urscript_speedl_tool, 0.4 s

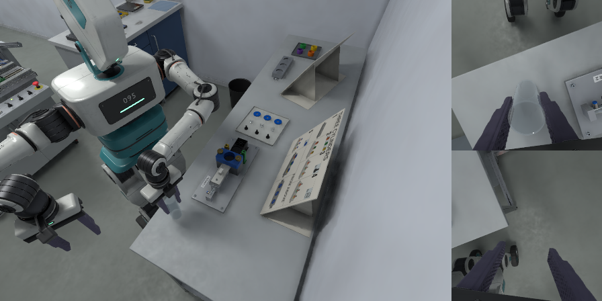R -437 663 234, 0 100 0, -84 0 -54, 72. L -226 785 391, 0 100 0, 64 0 77, 46. Base. Camera 872, -3 77 63, 100 4 0

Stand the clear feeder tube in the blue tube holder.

speedl(in_tool([0.000, 0.000, 0.000, 0.00, 0.00, 0.00]), a=5) # right
rq_move(111) # right
speedl(in_tool([0.000, 0.000, -0.037, 0.00, 0.00, 0.00]), a=5) # left
rq_move(184) # left
set_base([0.000, 0.000, 0.000])
